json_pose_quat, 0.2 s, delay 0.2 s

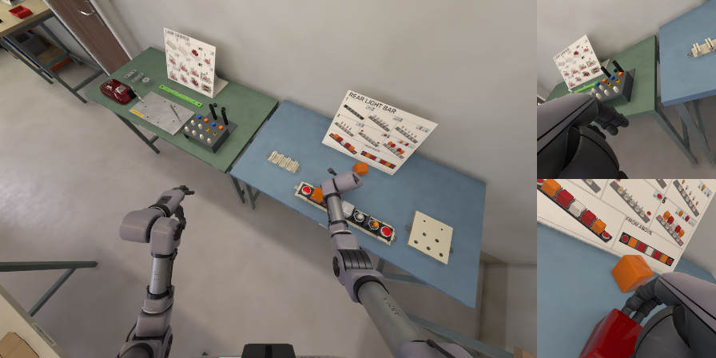R 566 -384 51, -1 0 -100, 54 -84 0, 62, tips 15 9 124, 24 86 126, 5 86 125, -11 40 66, -27 37 59. L 400 309 231, 0 0 -100, -100 0 0, 96, tips 15 12 123, 26 -105 124, 5 -106 125, -16 -106 122, -40 -102 103. Base. Head 0 66. Camera 220 0 892, 41 0 -91, 0 -100 0
{"right": {"position": [0.566, -0.384, 0.051], "rotation": [0.001, -0.959, -0.284, 0.003], "gripper": 0.062, "thumb": [0.015, 0.009, 0.124], "index": [0.024, 0.086, 0.126], "middle": [0.005, 0.086, 0.125], "ring": [-0.011, 0.040, 0.066], "little": [-0.027, 0.037, 0.059]}, "left": {"position": [0.400, 0.309, 0.231], "rotation": [0.000, -0.707, 0.707, 0.000], "gripper": 0.096, "thumb": [0.015, 0.012, 0.123], "index": [0.026, -0.105, 0.124], "middle": [0.005, -0.106, 0.125], "ring": [-0.016, -0.106, 0.122], "little": [-0.040, -0.102, 0.103]}, "base": [0.000, 0.000, 0.000], "head": [0.001, 1.149]}

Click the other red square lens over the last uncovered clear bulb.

{"right": {"position": [0.567, -0.384, 0.044], "rotation": [0.001, -0.959, -0.284, 0.001], "gripper": 0.065, "thumb": [0.015, 0.008, 0.124], "index": [0.024, 0.087, 0.126], "middle": [0.005, 0.087, 0.126], "ring": [-0.011, 0.040, 0.067], "little": [-0.027, 0.038, 0.060]}, "left": {"position": [0.400, 0.309, 0.232]}}
